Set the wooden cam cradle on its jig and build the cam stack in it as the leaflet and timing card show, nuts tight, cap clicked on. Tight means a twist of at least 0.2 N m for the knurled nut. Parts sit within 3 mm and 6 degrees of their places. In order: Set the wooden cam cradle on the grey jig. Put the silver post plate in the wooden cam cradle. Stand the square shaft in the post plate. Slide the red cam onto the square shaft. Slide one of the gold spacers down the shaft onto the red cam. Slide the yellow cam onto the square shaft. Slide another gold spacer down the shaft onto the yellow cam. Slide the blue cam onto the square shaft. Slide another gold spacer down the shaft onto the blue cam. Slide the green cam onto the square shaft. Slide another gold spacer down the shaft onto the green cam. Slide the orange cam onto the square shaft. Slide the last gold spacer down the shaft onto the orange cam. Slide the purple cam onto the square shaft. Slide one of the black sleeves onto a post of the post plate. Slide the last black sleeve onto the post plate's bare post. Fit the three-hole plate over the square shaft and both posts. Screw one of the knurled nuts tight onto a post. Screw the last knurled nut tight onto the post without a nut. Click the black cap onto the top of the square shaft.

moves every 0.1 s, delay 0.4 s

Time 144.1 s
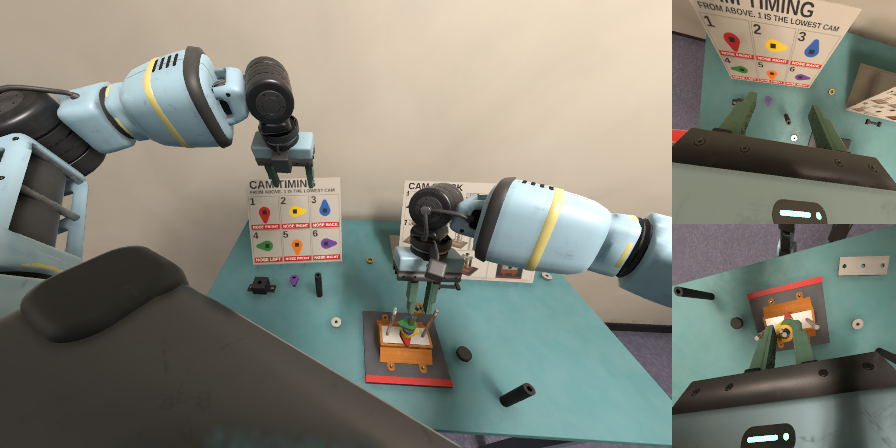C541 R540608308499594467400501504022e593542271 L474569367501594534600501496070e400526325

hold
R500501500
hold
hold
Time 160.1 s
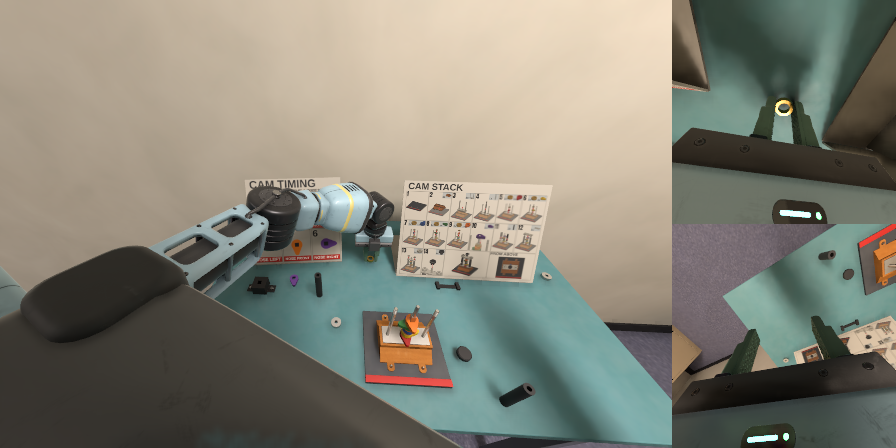C541 R625571284500600501405500530070e634530208 L528646375500600500600500496022e467565334

L506461462
L507463458
L508465455499501501500
L508468453
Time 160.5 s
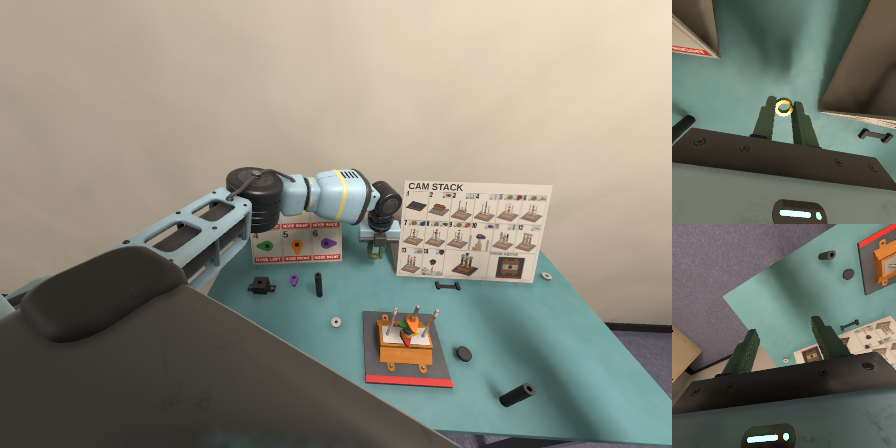C541 R625571284500600501405500530070e634530208 L529631364501600501600499496022e460555337

L509470451e504480499
L509473450e508480498
L509476448e512484496
L509481448e515488495
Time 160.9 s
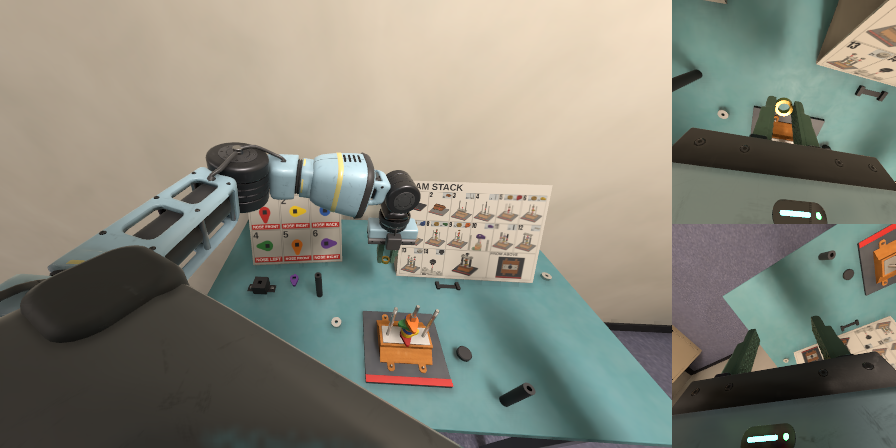C541 R625571284500600501405500530070e634530208 L533615345500600500600500495022e457546338

L510485448e518489494
L508492454
L506496464
L504499475
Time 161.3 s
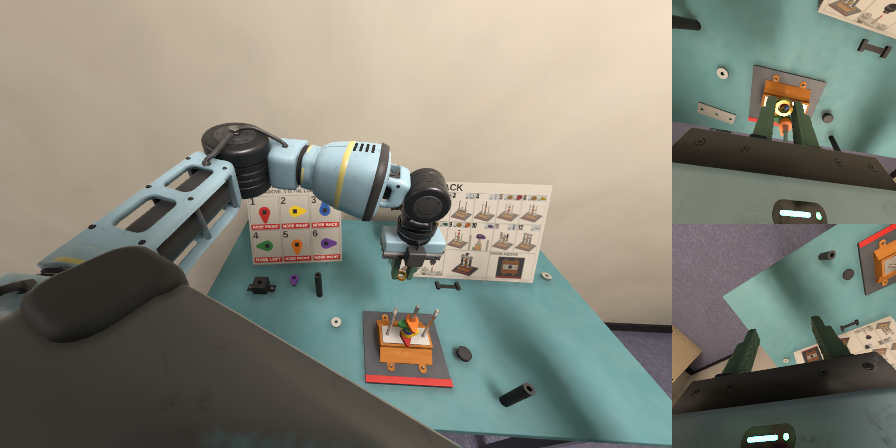C541 R625571284501600501405500530070e634530208 L537605322500600500600500495022e462539337

L503500485
hold
hold
L500500500
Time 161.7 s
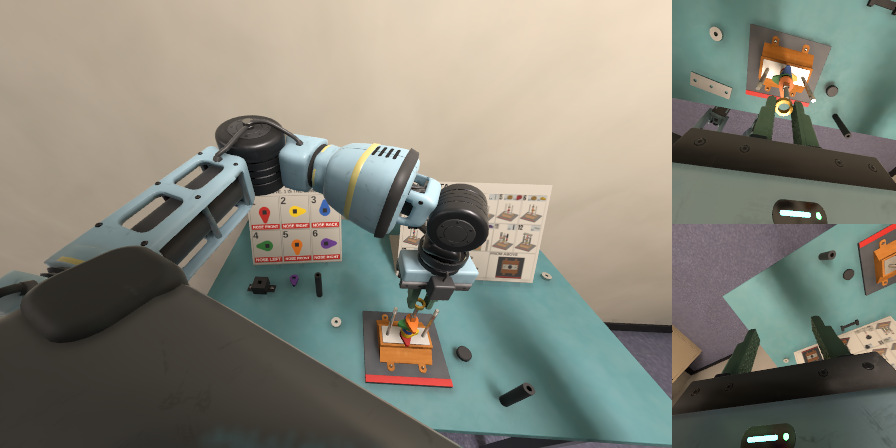C541 R625571284500600501405500530070e634530208 L539602306500600500600500495022e468537334

hold
L500500500
L500501505
L500502511499500501500
L500503512
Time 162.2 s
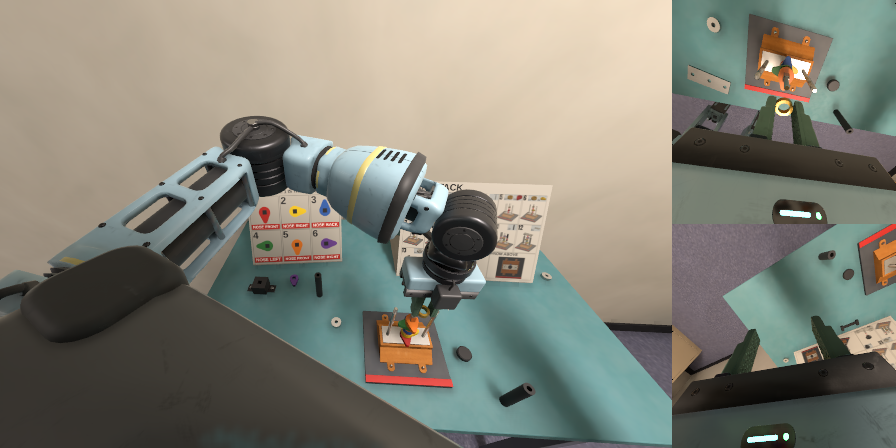C541 R625571284500600501405500530070e634530208 L540602304500600499600500495022e469537334

L501505510
L501510506
L500514502
L500517500
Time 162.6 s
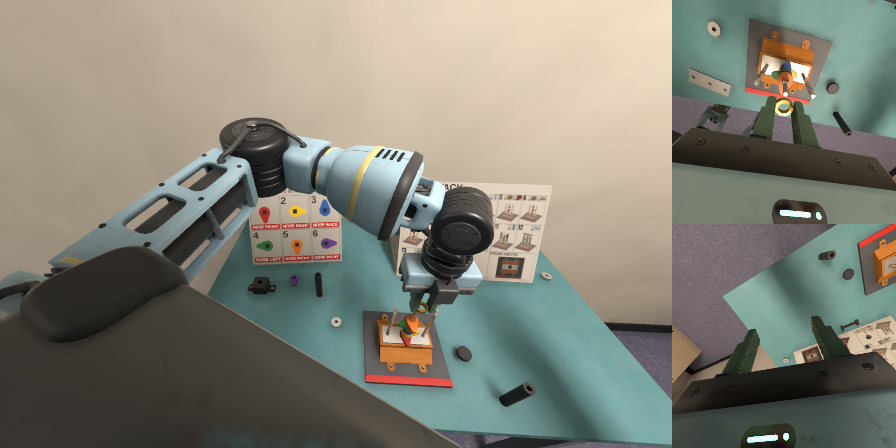C541 R625571284500600501405500530070e634530208 L540603308499600498600501495022e468538334

L500519500e503507500
L500516500
L500510500
hold
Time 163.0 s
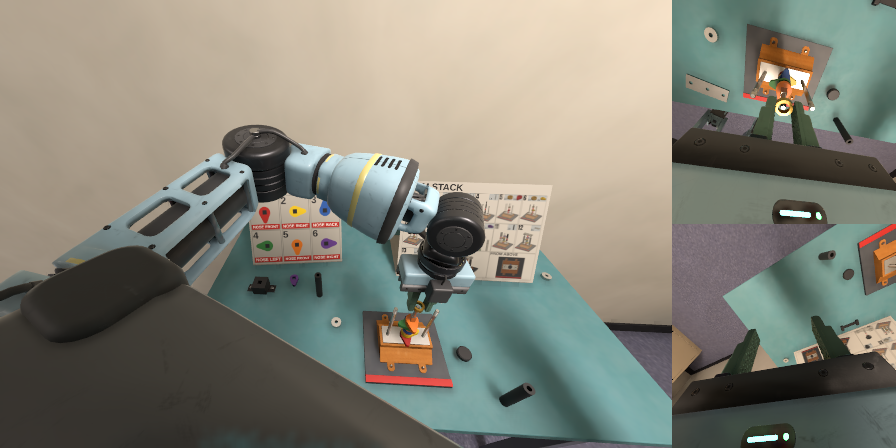C541 R625571284500600501405500530070e634530208 L540609309499600499600501495022e468541335

L500501500
hold
hold
L500501500
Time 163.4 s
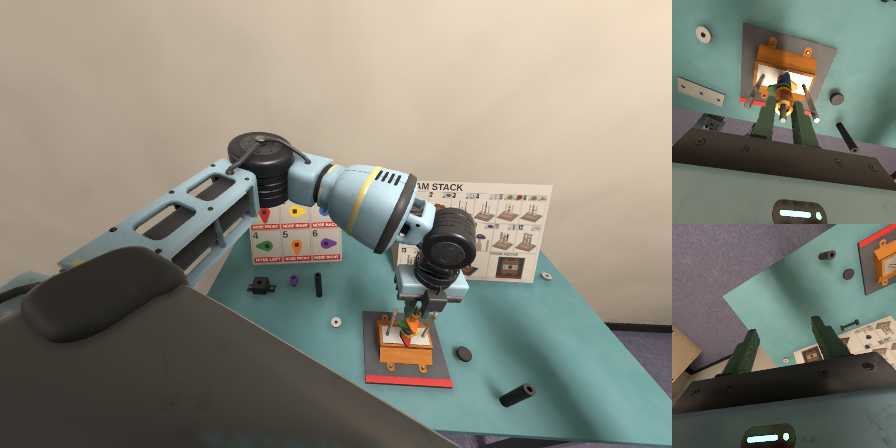C541 R625571284500600501405500530070e634530208 L540614309499600499600501495022e469543335

hold
L500502500
L500504500
L500505500
L500505500
L500505500
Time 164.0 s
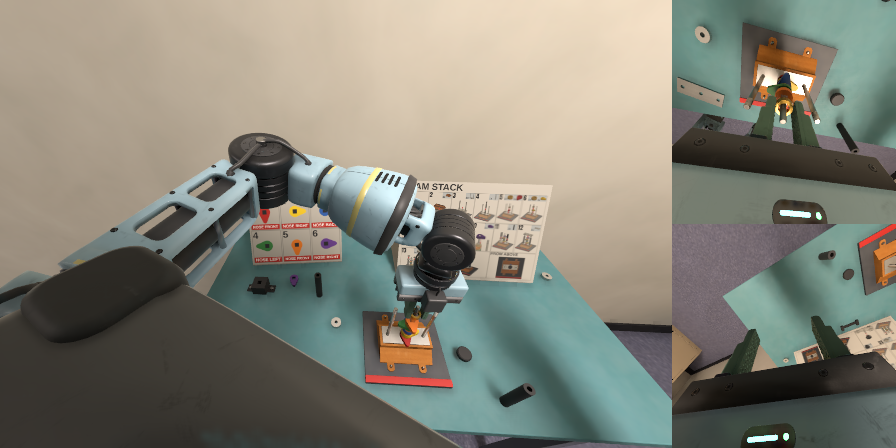C541 R625571284500600501405500530070e634530208 L540614309499600499600501495022e469543335

L500505500
L500505500
L500505500
L500505500
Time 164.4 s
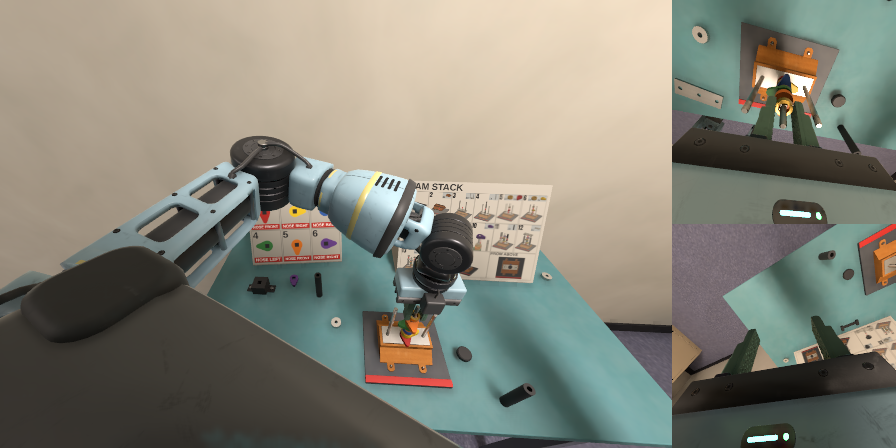C541 R625571284500600501405500530070e634530208 L540617309499600499600501495022e469545335

L500505500
L500504500
hold
hold
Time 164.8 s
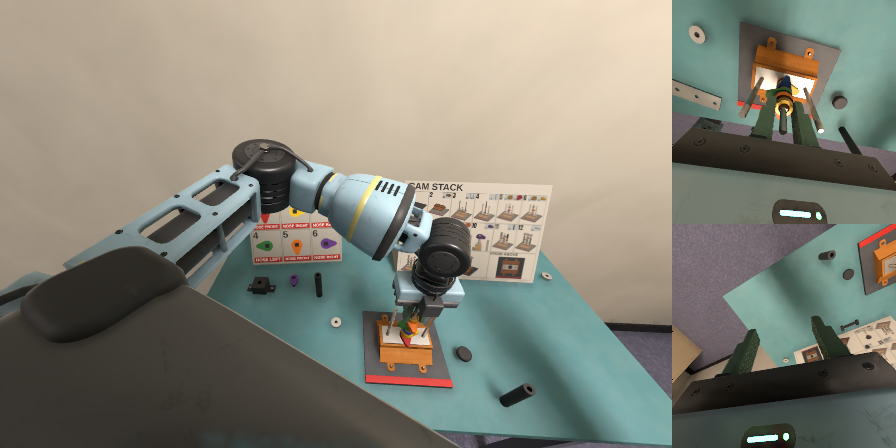C541 R625571284500600501405500530070e634530208 L540619309499600499600501495022e469546335

L500500500
hold
hold
hold
hold
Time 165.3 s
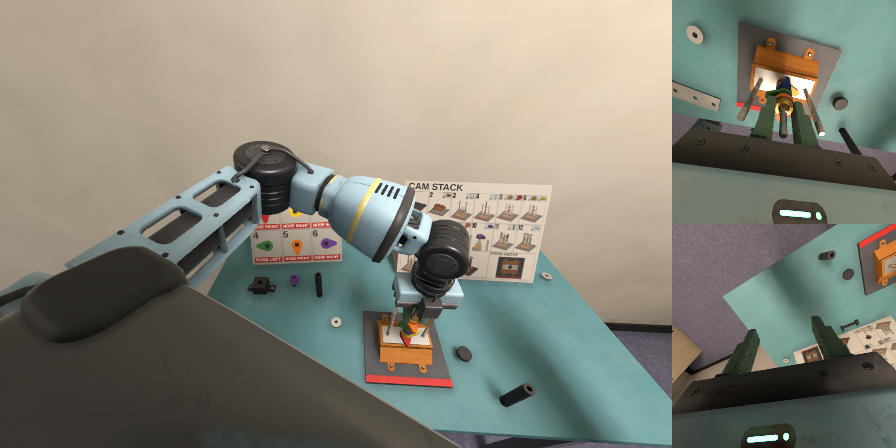C541 R625571284500600501405500530070e634530208 L540619309499600499600501495022e469546335

hold
L500500500500499500514
L500500500500499500513
L500496502
L499492505
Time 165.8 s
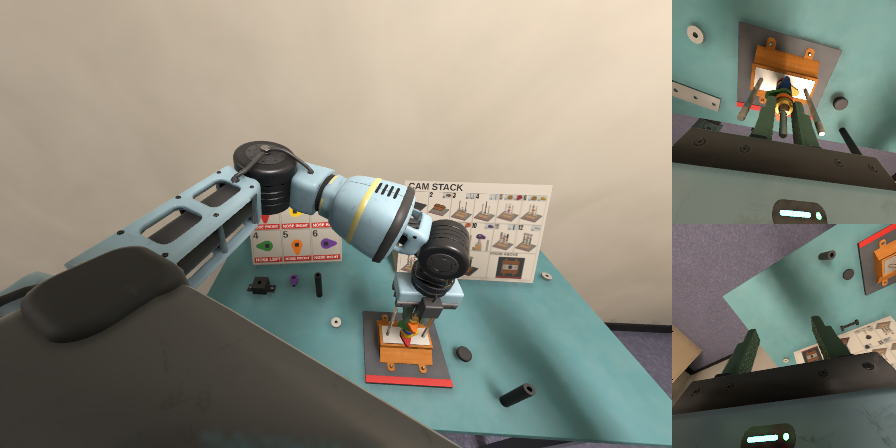C541 R625571284500600501405500530070e634530208 L540619309499600499600501495022e469546335

L495491514
L490493522500499500504
L480495531500498500500
L470498537500497500503
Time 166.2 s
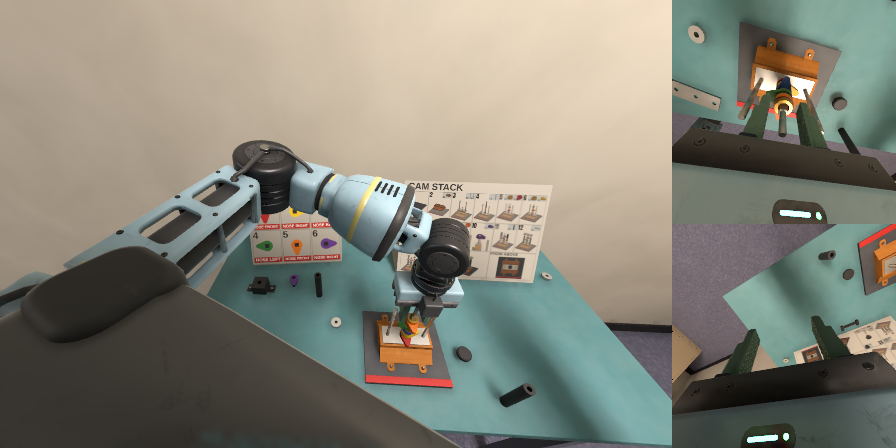C541 R625571284500600501405500530070e634530208 L540618310499600499600501496036e469545335

L462500539500497500500e457497508
L458502538500497500503e454497505
L455503536500497500500e452499502
L454504534500497500504e453501500
